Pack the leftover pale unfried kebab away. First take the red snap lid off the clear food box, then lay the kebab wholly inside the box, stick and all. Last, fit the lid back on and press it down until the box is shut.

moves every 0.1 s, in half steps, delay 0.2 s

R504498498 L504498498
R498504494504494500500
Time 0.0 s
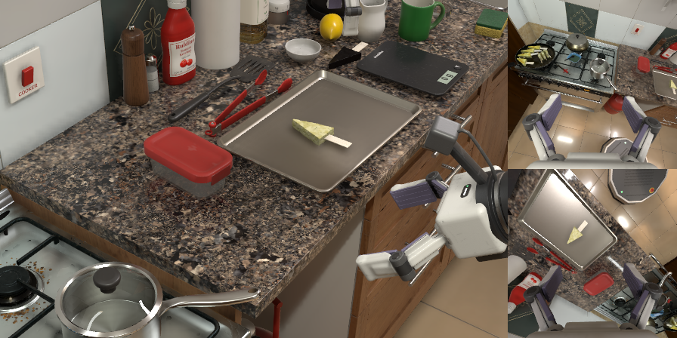C536 R542668593500600500517500402096e613589617 L534639416427557539541491591096e642568400

R489514491510482497500
R477524483518470495500 L502500498
R469532478524462495500
R465538474526456495500
R465540474526452493500
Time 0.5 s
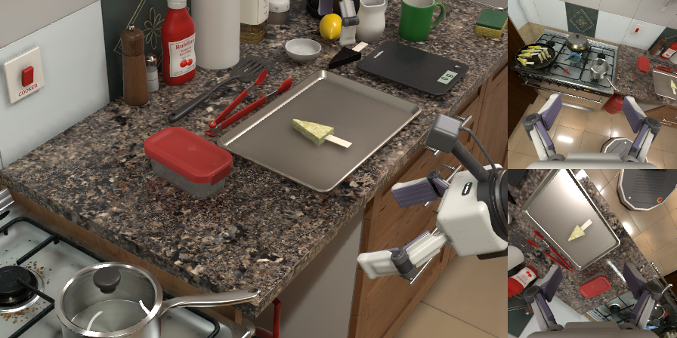C536 R538672591502600509532507406096e607585610 L534639417427557538541491591096e642568400

R465538476528452493500
R465538476528452495500
R463538476526452495500
R461540476526450495500
R461540476528450495500
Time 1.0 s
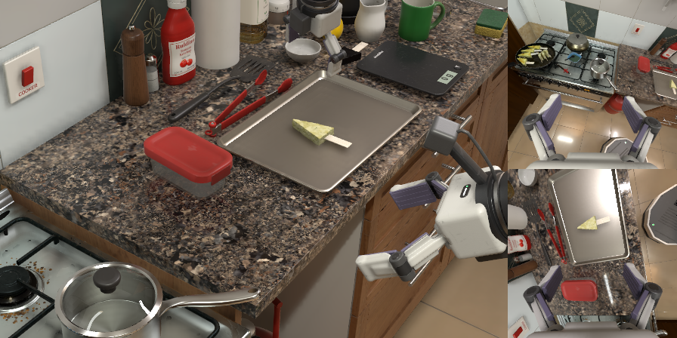C536 R528682585501594533568524431096e589582585 L534639416427557539541491591096e642568400

R463540474528452495500
R463540474528452495500
R461540476526452495500
R461538476526452495500
R461538476528450495500
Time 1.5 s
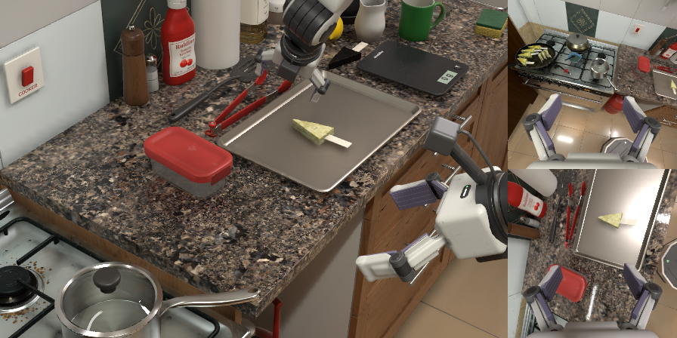C536 R517693578488584553591531472096e576587563 L534639416427557539541491591096e642568400

R461538476528452495500
R461540474528452495500
R461538474526452495500
R461538474526450495500
R459540476528450495500
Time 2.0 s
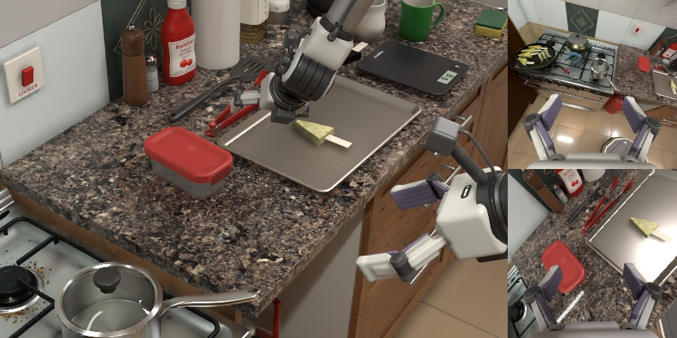C536 R507704571468571563595525520096e567598547 L534639416427557539541491591096e642568400

R459540476528452495500
R461538476526452495500
R463536476526454495500
R469530480522460495500
R475522485516470497500
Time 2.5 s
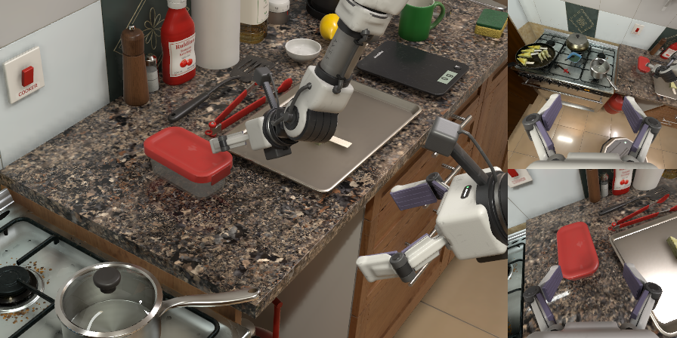C536 R496714565446559560578509562096e561610539 L534639416427557539541491591096e642568400

R486510493510482499500
R496504498
hold
hold
hold
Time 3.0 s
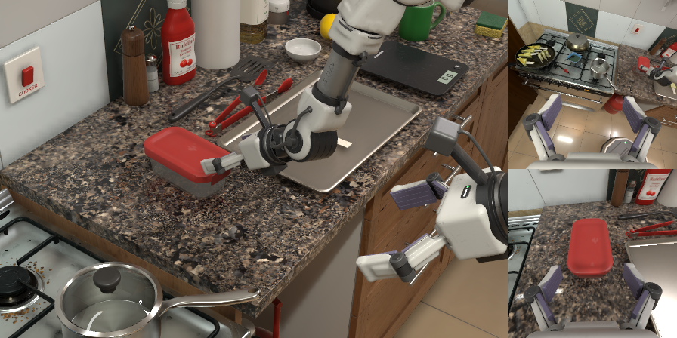C536 R491719562437554555566500575096e558617537 L534639416427557539541491591096e642568400

hold
hold
R504496504
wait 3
R496522502
R490546505
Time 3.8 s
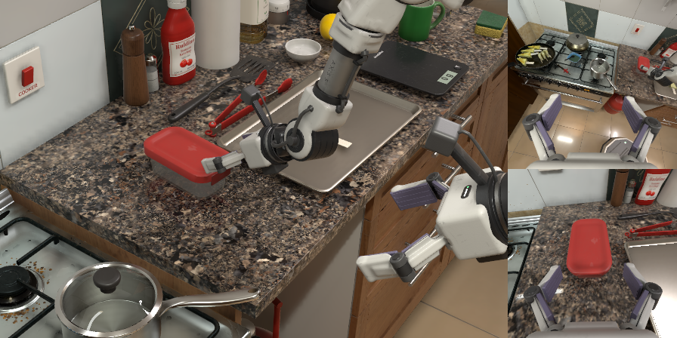C536 R492718562437554555566500575096e558617538 L534639416427557539541491591096e642568400

R484560507
R482560509
R485550511
R485538513
R485528515
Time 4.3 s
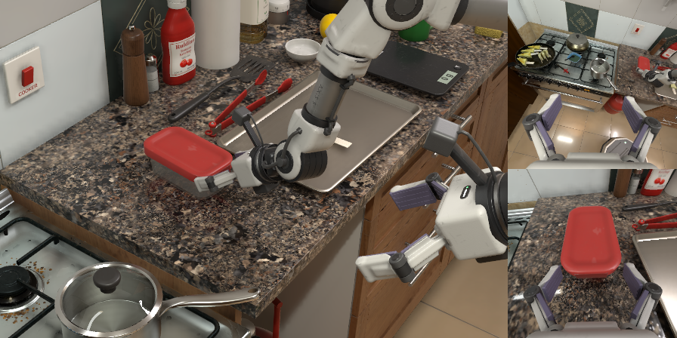C536 R487732564437554555566500575096e553630539 L534639416427557539541491591096e642568400

R483524517
R481520517
R481516517500498500472
R491510513
R498502506
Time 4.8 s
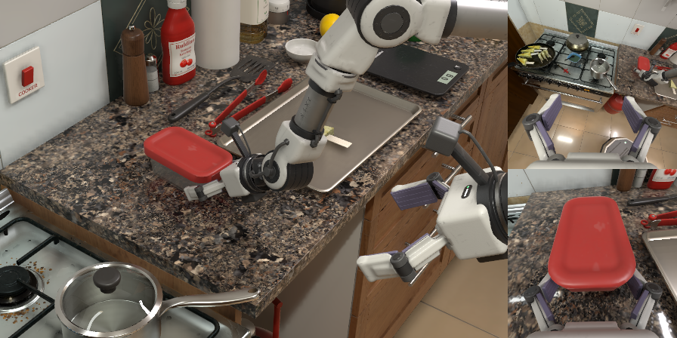C536 R483738567437554555566500575096e551637542 L534639416427557539541491591096e642568400

hold
hold
hold
R502494500500500500491
R502472500
R502446500
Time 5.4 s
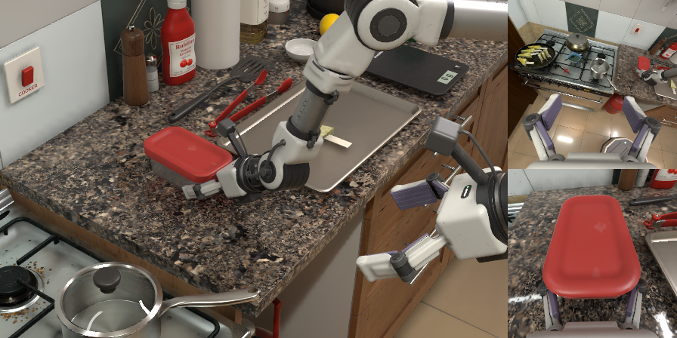C536 R482739568436554555565500576076e551639544 L534639416427557539541491591096e642568400

R504420502500502498500
R504402502
R502394500
R504394494500498498500
R507400478497492490500
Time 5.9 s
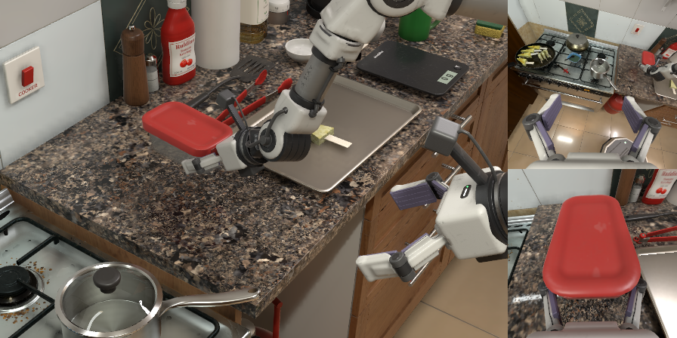C536 R482722568437555555566499576076e554625545 L534639416427557539541491591096e642568400

R512412457495484480500
R515434439493476472500
R518458427490470470500 L502500502502500500460
R516476423487464473500 L497508512510500497460
R516486421485462475500 L489520525520498493460
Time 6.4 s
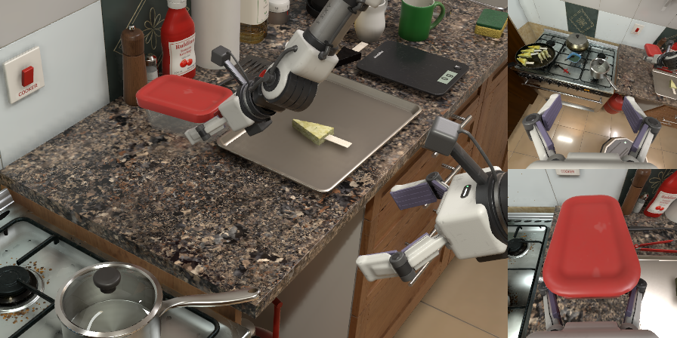C536 R484700556441568542552493585076e565601542 L534639416427557539541490591095e642568400

R516490421481460481500 L482530539529496488460
R518490421481458485500 L478536547537496488476
R520488421482456491500 L477540551543496486500
R520486419482454497500 L477542551545496486500
R520488417480454499500 L477542553545496486500
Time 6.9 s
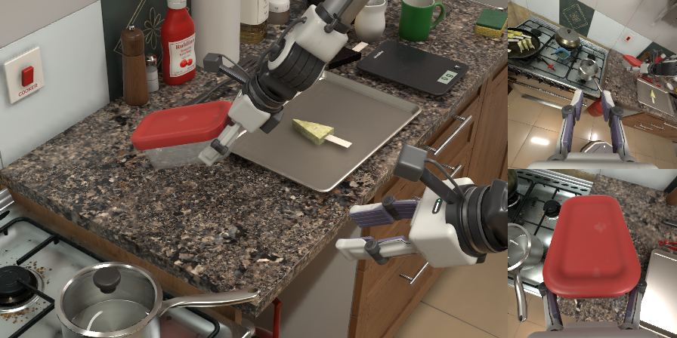C536 R488698538443581515523498597076e570595540 L530646424431552550537467587032e633570403

R522488417482454501500 L477542553545496486500
R522490419482454505500 L477542553545496486500
R524490417482454509500 L477542553545496486500
R522488417483456515500 L477542551545496486500
R522486419485458521500 L477542551545496486500
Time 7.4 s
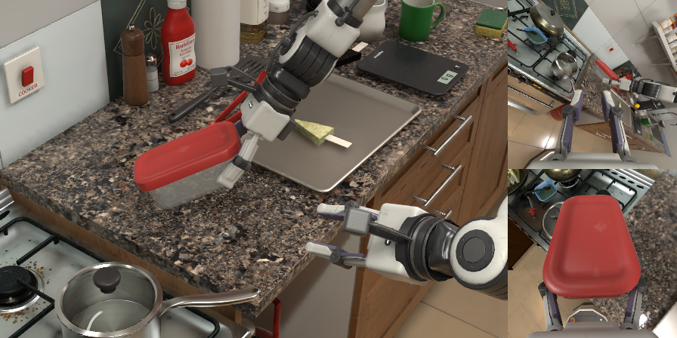C536 R492694517443580480483512598076e574591537 L523657438435539565526431567032e614577408

R520486419489460527500 L477542551545496486500
R520486421494462530500 L477542553545496486500
R518488429498466532500 L477542553545496486500
R517488435500472532500 L477542551545496486500
R513492449501478528500 L477540549543496486500
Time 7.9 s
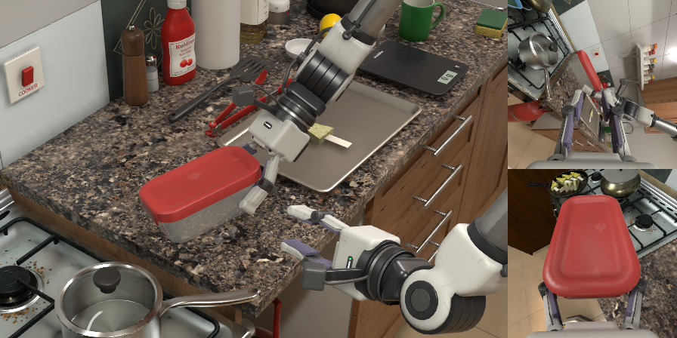C536 R496691496440565454448512585076e576592529 L516669451437520575513408536032e596590417

R510494463501484522500 L478536545541496486500
R507496482501492512500 L484528537534498490500
L489522529524498493500
L497510516
hold
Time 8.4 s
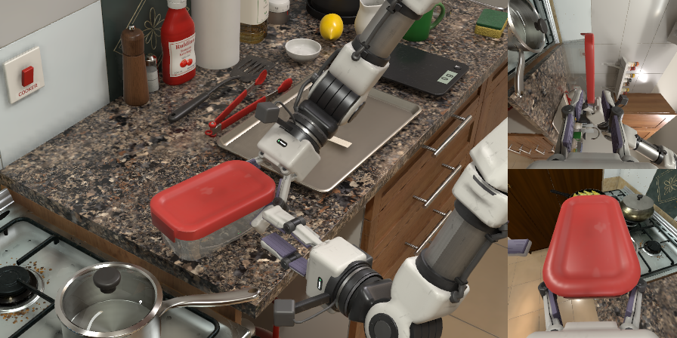C536 R498689486436554446436500577076e578594520 L510678462436502577501400503032e583606427

L504498502
hold
hold
hold
L502498500502500500500
L504496502
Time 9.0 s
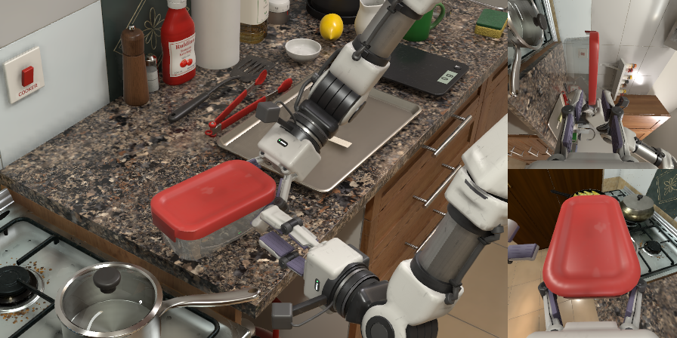C536 R498689486436554446436500577076e578594520 L509679463436500576500400500032e582609429

L504496502500500500500
hold
hold
L489498515502500500500
L476498529502500502500
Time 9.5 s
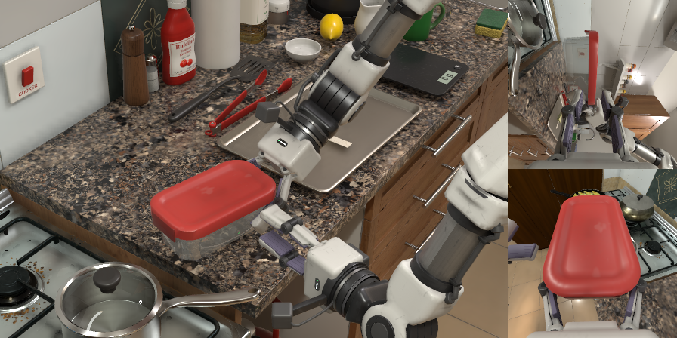C536 R498689487436554446436500577076e578594520 L510679463436500576500400500032e582609429

L474498535502500502500
L479498527
L485498523
L489498519
L495498512
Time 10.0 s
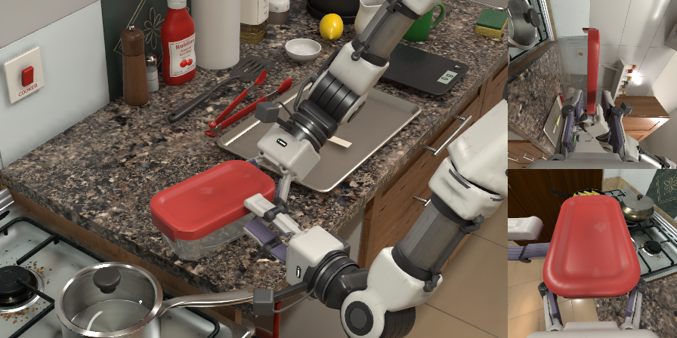C536 R498689487436554446436500577076e578594520 L504679469436498577501400499032e580612435

hold
R502498500 L502498500
L502498500500500500468
hold
hold
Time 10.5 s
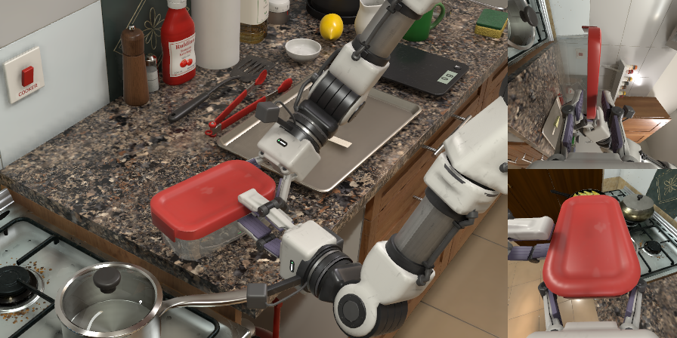C536 R498689487436554446436500577076e578594520 L502679471436498576501400499032e580613437

hold
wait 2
L504496500
L504492500
L504488500
L502486500
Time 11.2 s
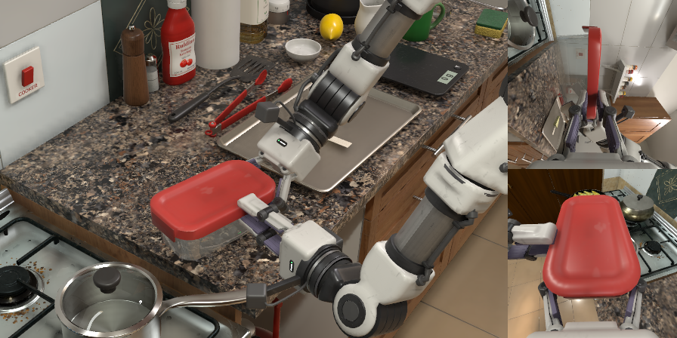C536 R498689486436554446436500577076e578594520 L502679471436499576500400499015e580613437

L502484500
hold
L504490500
hold
hold
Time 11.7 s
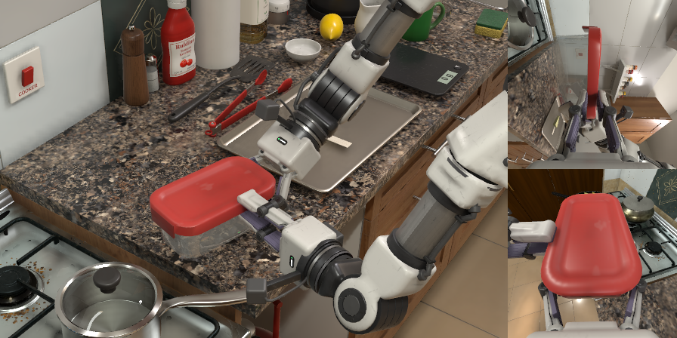C536 R498689486436554445436501576076e578594521 L502677471436499576500400499015e581611437

hold
L502502500
L502510500504500502500
L502510500506500504500
L502506500508500508500
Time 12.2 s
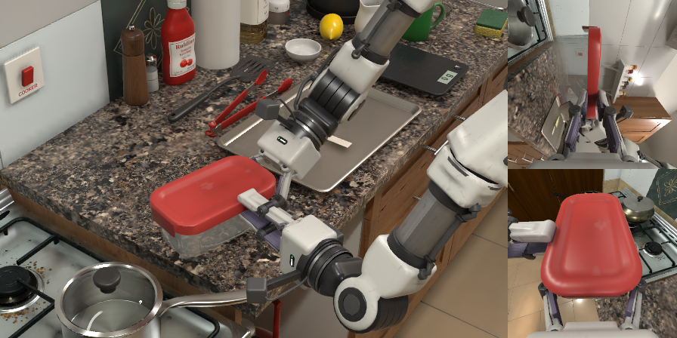C536 R498689487436554445436501577076e578594521 L502677472436499577500400499015e581611437

L502502502513500511500
L502500502515500513500
L504500500513500511500
L504500500511500509500
L504500500
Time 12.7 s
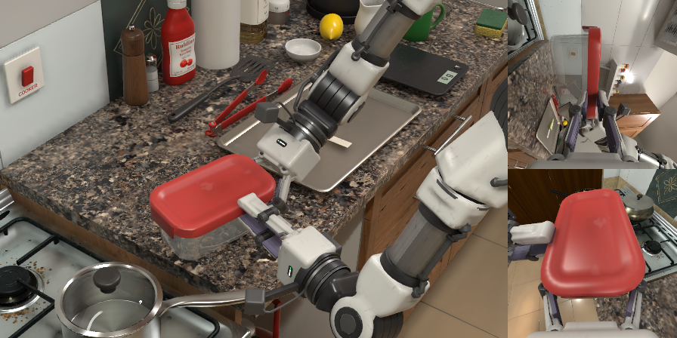C536 R498689487436555446436500577076e578595520 L502679472436487576508401490015e578618436

hold
hold
L504500500506500506500
L506500498513500509500
L508502494513500509500
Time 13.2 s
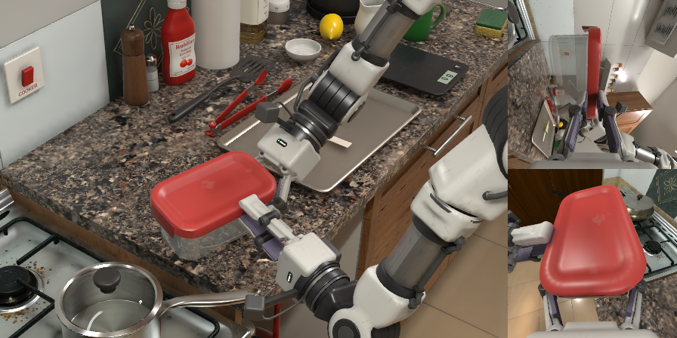C536 R498689487436554446436500577076e578594520 L502679471437481575512402485015e576622436

L510498491
L511482489502500504500
L515468485
L525472477498500498500
L534486466496500496500
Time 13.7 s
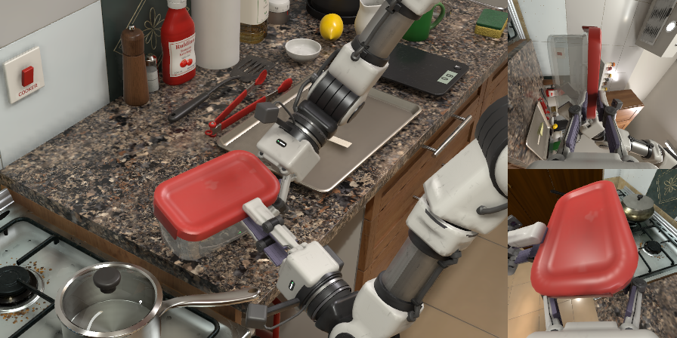C536 R498690486436554446436500577076e578595520 L503678469438473574517404479015e576624435

L542500456494500494500
L545508450494502494500
L540510454494502494500
L530508464494500496500
L517502483
